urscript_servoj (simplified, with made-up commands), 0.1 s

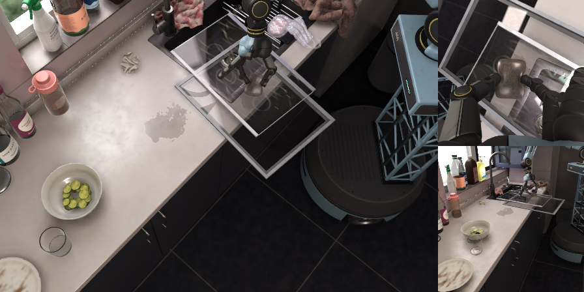R joints 49 59 51 111 -29 38 34, 645 12 920, -6 45 -89, 93 -30 -22, 40, tips 0 -33 176, 30 123 158, 0 31 178, -30 117 163. Torso joints 599. Camera 825 953 2289, -3 -44 -90, -100 0 3
servoj([0.8568, 1.0377, 0.8978, 1.9339, -0.5106, 0.6574, 0.5905])
rq_move(188)
set_thumb([0.000, -0.033, 0.176])
set_index([0.030, 0.123, 0.158])
set_middle([0.000, 0.031, 0.178])
set_ring([-0.030, 0.117, 0.163])
set_torso([0.599])

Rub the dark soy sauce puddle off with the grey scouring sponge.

servoj([0.9006, 1.0507, 0.9294, 1.9430, -0.5483, 0.8075, 0.4749])
rq_move(194)
set_thumb([0.000, -0.031, 0.175])
set_middle([0.000, 0.028, 0.178])
set_ring([-0.030, 0.123, 0.158])
